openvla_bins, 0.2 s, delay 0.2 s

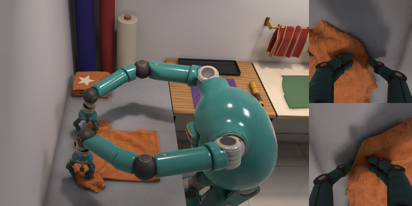R -347 141 1746, -22 75 63, 97 12 20, 39, tips 0 -30 145, 12 27 146, -12 27 146. L -330 313 1537, -23 75 62, -97 -14 -19, 39, tips 0 29 145, 12 -27 146, -12 -27 146. Base. Camera 1290, 9 -76 -65

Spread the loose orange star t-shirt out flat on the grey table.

125 128 127 128 128 128 85 128 128 128 128 128 128 128 128 128 125 127 127 128 128 128 81 128 128 128 128 128 128 128 128 128 128 128 128
